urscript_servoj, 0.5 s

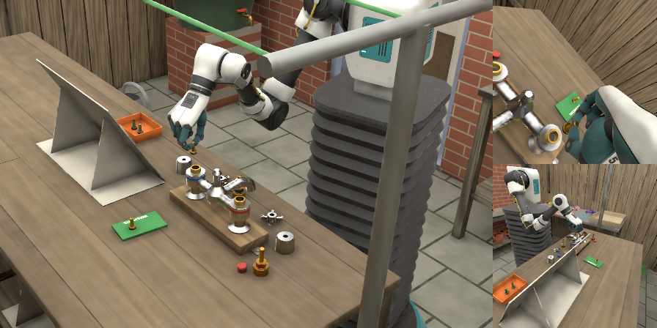R joints 21 16 119 15 -102 8, 484 -286 172, 1 0 -100, 100 0 1, 0, tips 17 35 106, 19 55 108, 7 45 62, -10 43 56, -22 42 51. Torso joints 400. Base. Camera 1564 582 949, -72 -47 -51, -56 83 2
servoj([0.3663, 0.2706, 2.0852, 0.2578, -1.7725, 0.1329])
rq_move(255)
set_thumb([0.017, 0.035, 0.106])
set_index([0.019, 0.055, 0.108])
set_middle([0.007, 0.045, 0.062])
set_ring([-0.010, 0.043, 0.056])
set_little([-0.022, 0.042, 0.051])
set_torso([0.400])
set_base([0.000, 0.000, 0.0000])

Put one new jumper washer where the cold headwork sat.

servoj([0.3317, 0.2717, 2.0896, 0.2604, -1.7514, 0.1357])
set_thumb([0.018, 0.040, 0.105])
set_index([0.019, 0.050, 0.106])
set_middle([0.007, 0.044, 0.063])
set_ring([-0.010, 0.044, 0.055])
set_base([0.000, 0.000, 0.0006])
